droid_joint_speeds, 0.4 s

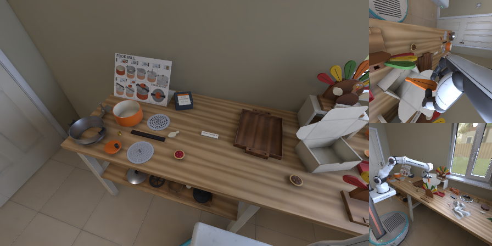R joints 58 39 65 7 118 132, 565 -433 1107, 78 4 -62, -24 94 -24, 20, tips 24 38 155, 24 93 157, 9 64 89, -14 60 80, -31 59 72. Torso joints 532. Base. Camera 18 177 1600, 66 19 -72, 28 -96 0

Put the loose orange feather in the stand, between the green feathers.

[0.41, 0.35, -0.29, 0.15, 0.48, -0.21, 0.97, 0.000, 0.000, 0.000, 0.000, 0.000, 0.000, 0.000, 0.000, 0.000, 0.000, 0.000, 0.000, 0.000, 0.000, 0.000, 0.000, 0.000, 0.000, 0.000]
